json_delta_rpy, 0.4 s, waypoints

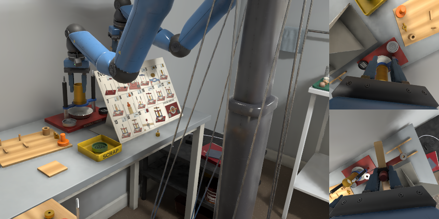R 618 -137 283, 20 -7 -98, -33 -94 0, 27. L 558 142 177, 1 -1 -100, 71 71 0, 38. Base. Camera -467 909 595, 56 -74 -37, -78 -62 6

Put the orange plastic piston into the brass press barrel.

{"right": {"position": {"x": 0.1, "y": 0.1, "z": 1.1}, "rotation": {"roll": 0.0, "pitch": -0.2, "yaw": 0.0}, "grip": 0.00}, "left": {"position": {"x": -66.3, "y": 110.9, "z": -81.4}, "rotation": {"roll": 0.1, "pitch": 0.1, "yaw": 0.0}}, "base": {"forward": -0.1, "left": 0.0, "turn_left": 0.0}}
